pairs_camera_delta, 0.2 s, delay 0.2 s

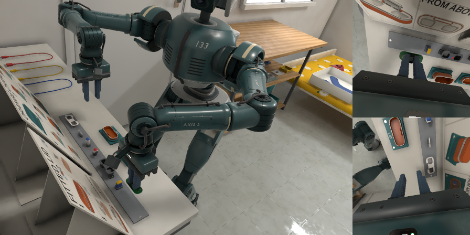R -288 -74 935, -16 79 59, -76 28 -59, 28. L -112 171 730, -17 80 58, -62 -54 56, 11. Base. Camera 1429, 17 -79 -58

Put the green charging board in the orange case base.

R: position x=+0 y=+0 z=+0 | L: position x=-19 y=-61 z=+69 rotation rx=+0.1 ry=+0.0 rz=+0.0 grip=-11
